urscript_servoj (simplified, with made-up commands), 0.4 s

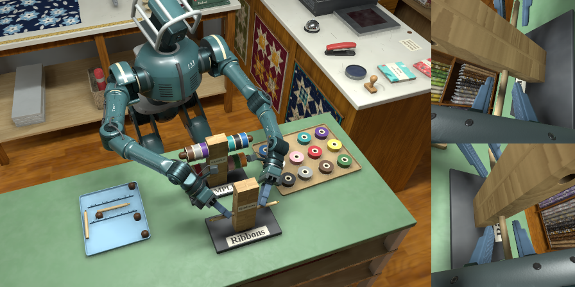R joints 94 26 -92 56 -76 42 -70, 733 -115 115, 60 49 -63, 76 -11 64, 32. L joints 75 8 -49 42 -96 44 -109, 754 11 110, 60 -68 -41, -49 9 -87, 32. Torso joints 239. Base. Camera 1358 -482 1219, -61 32 -73, 47 88 -1
right: servoj([1.6417, 0.4551, -1.6014, 0.9690, -1.3234, 0.7336, -1.2275])
right: rq_move(182)
left: servoj([1.3053, 0.1409, -0.8524, 0.7286, -1.6754, 0.7673, -1.9009])
left: rq_move(182)
set_torso([0.239])
set_base([0.000, 0.000, 0.0000])

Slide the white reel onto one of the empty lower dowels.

right: servoj([1.7576, 0.5193, -1.6494, 1.0641, -1.2895, 0.8095, -1.1277])
left: servoj([1.2693, 0.2605, -0.8336, 0.9185, -1.7400, 0.8336, -1.7093])
set_torso([0.237])
